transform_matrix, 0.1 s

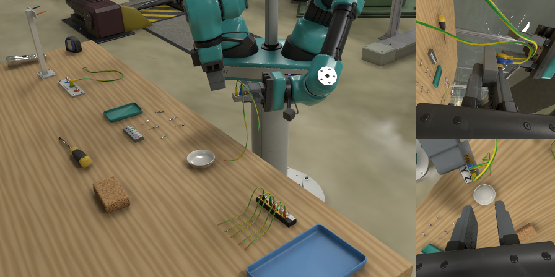R 799 -16 1051, 2 16 -99, 96 26 7, 28. L 749 45 998, 41 -91 6, -1 7 100, 13. Camera 1874 280 1574, -81 -25 -53, -26 96 -6
right matrix: -0.263 0.964 0.025 0.799 0.953 0.256 0.162 -0.016 0.150 0.066 -0.986 1.051; gripper: 0.028
left matrix: 0.913 -0.005 0.409 0.749 0.408 0.067 -0.910 0.045 -0.023 0.998 0.063 0.998; gripper: 0.013

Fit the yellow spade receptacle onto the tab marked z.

right matrix: -0.349 0.936 0.051 0.802 0.937 0.347 0.047 -0.013 0.026 0.064 -0.998 1.050
left matrix: 0.912 -0.056 0.406 0.751 0.408 0.038 -0.912 0.048 0.036 0.998 0.058 0.995; gripper: 0.000
